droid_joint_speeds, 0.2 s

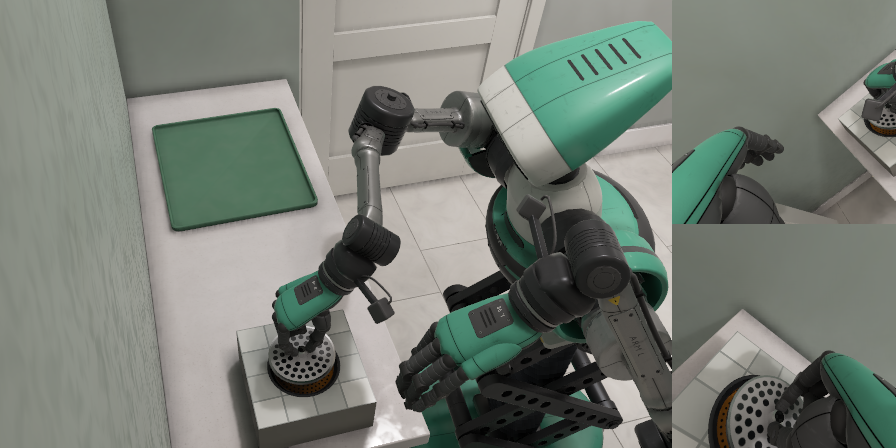R joints 121 -8 -88 69 -108 84 -107, 543 188 112, -1 0 -100, 99 10 -1, 4, tips 15 33 124, 16 59 125, 7 45 63, -10 43 56, -22 42 50. L joints 151 78 -79 99 96 -111 22, 400 398 325, 0 0 -100, -100 0 0, 96, tips 15 12 123, 21 -106 124, 4 -106 125, -13 -107 122, -28 -104 102. Torso joints 162. Base. Camera 648 807 1014, -16 -69 -71, -98 19 4

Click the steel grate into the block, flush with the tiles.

[0.00, -0.10, 0.00, -0.10, 0.00, 0.00, 0.00, 1.00, 0.000, 0.000, 0.000, 0.000, 0.000, 0.000, 0.000, 0.000, 0.000, 0.000, 0.000, 0.000, 0.000, 0.000, 0.000, 0.00, 0.00, 0.00, 0.00, 0.00, 0.00, -0.01, 0.00, 0.000, 0.000, 0.000, 0.000, 0.000, 0.000, 0.000, 0.000, 0.000, 0.000, 0.000, 0.000, 0.000, 0.000, 0.000, 0.000, 0.000, 0.000, 0.00]
